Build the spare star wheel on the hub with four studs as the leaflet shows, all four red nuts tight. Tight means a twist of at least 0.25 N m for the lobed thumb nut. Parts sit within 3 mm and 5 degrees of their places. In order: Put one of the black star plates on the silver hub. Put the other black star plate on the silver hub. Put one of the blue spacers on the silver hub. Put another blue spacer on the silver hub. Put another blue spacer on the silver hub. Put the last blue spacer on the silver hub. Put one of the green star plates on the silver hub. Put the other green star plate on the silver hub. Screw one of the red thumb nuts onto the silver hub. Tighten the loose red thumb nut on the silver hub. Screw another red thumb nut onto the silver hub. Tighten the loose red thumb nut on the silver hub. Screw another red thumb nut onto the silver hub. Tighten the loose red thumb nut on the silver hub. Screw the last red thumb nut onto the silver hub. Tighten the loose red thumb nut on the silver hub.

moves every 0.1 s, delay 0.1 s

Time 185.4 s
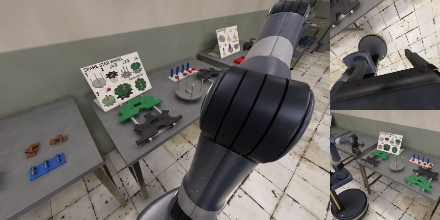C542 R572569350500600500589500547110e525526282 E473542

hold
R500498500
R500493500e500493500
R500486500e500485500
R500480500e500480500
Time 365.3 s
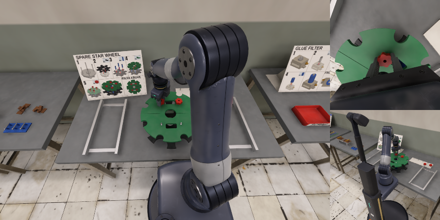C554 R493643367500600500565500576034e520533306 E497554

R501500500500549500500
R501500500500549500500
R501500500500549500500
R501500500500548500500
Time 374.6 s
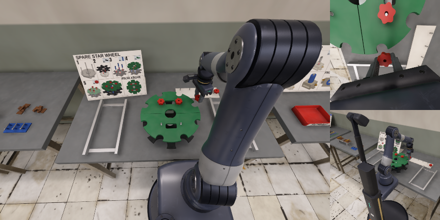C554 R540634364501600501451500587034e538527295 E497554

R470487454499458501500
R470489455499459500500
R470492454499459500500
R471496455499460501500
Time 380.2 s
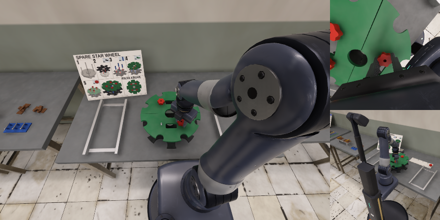C554 R519642335500600500569500428034e534523278 E497554

R501502500500555499500
R501502500500555500500
R502502500500554500500
R502502500500554500500
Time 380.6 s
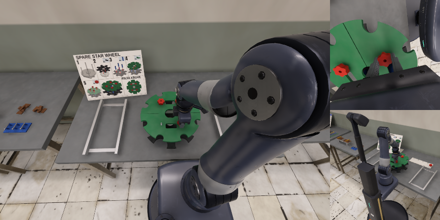C554 R519642335500600500485500401034e534523278 E497554

R501502500500555500500
R501502500500555500500
R501502500500551500500
R501502500500532500500
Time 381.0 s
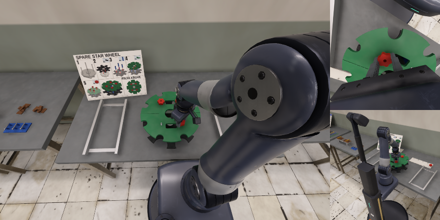C554 R519642335500600500424500435034e534523278 E497554

R501502500500512500500
hold
hold
R501502500500500500510
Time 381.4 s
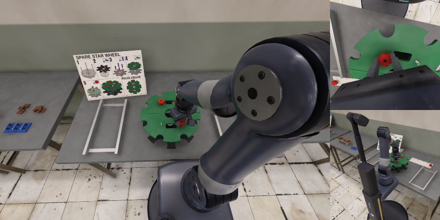C554 R519642335500600500413500451034e534523278 E497554

hold
hold
hold
R501500499500497500500
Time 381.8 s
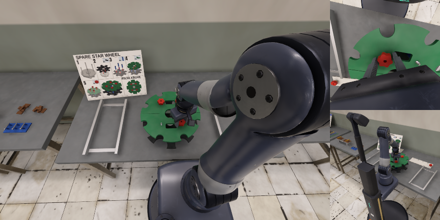C554 R519642335500600500413500451044e534523278 E497554

R501500500500478500500
R501500500500458500500
R500500500500450500500
R500500499500448500500
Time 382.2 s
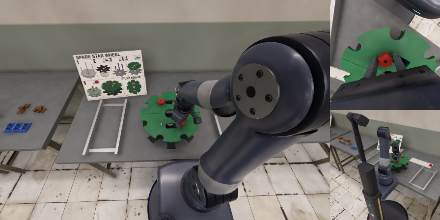C554 R519642335500600500450500413044e534523278 E497554

R500499500500448500500
R501499500500448500500
R501500500500447500500
R501500499500447500500
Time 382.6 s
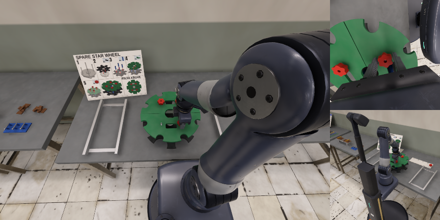C554 R519642335500600500518500402044e534523278 E497554

R500500499500448500500
R500500500500447500500
R501500500499447500500
R501500500499447500500
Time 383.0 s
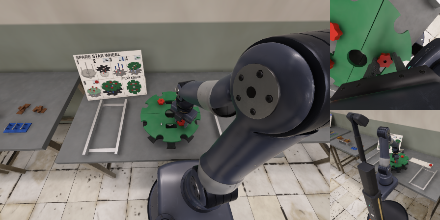C554 R519642335500600500589500454044e534523278 E497554

R500500500500448500500
R500500500501448500500
R501499500500448500500
R501499500500447500500
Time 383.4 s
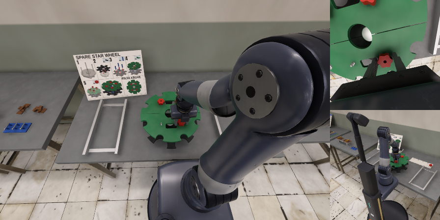C554 R519642335500600500595500531044e534523278 E497554

R501500500500447500500
R501500499500448500500
R500500500500448500500
R500500500500448500500
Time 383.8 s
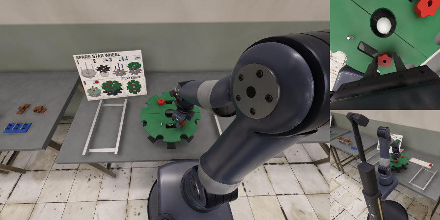C554 R519642335500600500543500590044e534523278 E497554

R501500500500447499500
R501500499500446500500
R500500500500448500500
R500499500500448500500
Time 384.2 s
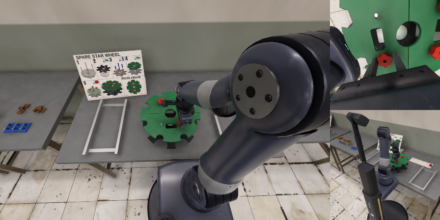C554 R519643335500600500474500597044e534523278 E497554

R501499500500447500500
R501500500500452500500
R500500500500470500500
hold
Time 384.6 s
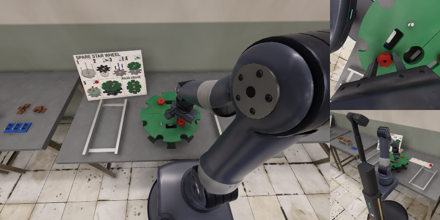C554 R519642335500600500416500554044e534523278 E497554

hold
R501500499500500500460
R501500499500500500460
R501500500500500500462
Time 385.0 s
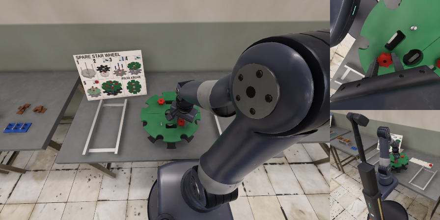C554 R519642335500600500414500551034e534523278 E497554

hold
R501500500500504500500
R501500500500523500500
R501500500500542500500
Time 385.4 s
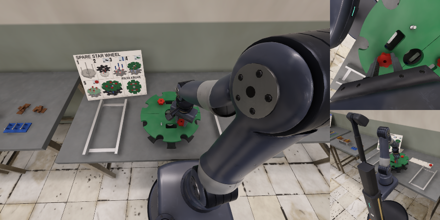C554 R519642335500600500422500563034e534523278 E497554

R501500500500551500500
R501500500500553500500
R501500500501553500500
R501500500501552500500
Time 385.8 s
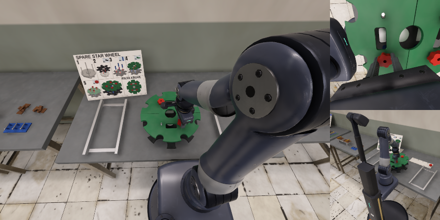C554 R519642335500600500480500598034e534523278 E497554

R501500500500553500500
R501500500500553500500
R501500500501553500500
R501500500501552500500
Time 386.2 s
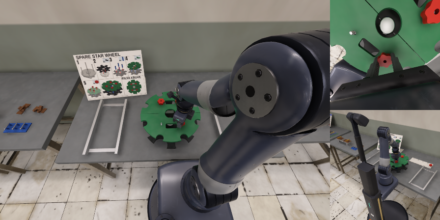C554 R519643334500600500556500583034e534523278 E497554

R501500500500553500500
R501500500500553500500
R501500500500553499500
R501500500500553499500
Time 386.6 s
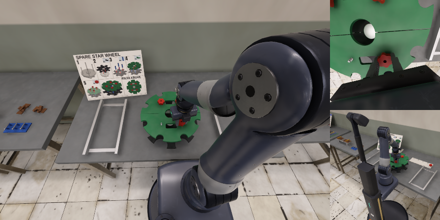C554 R519643334500600500599500516034e534523278 E497554

R501500501500553499500
R501500500500553499500
R501500500500552499500
R501500500500553499500
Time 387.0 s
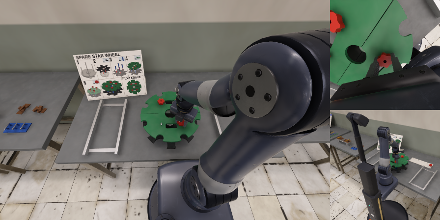C554 R519643335500600500580500440034e534523278 E497554

R501500500500553499500
R501500500500553499500
R501500500500553500500
R501500500500552500500
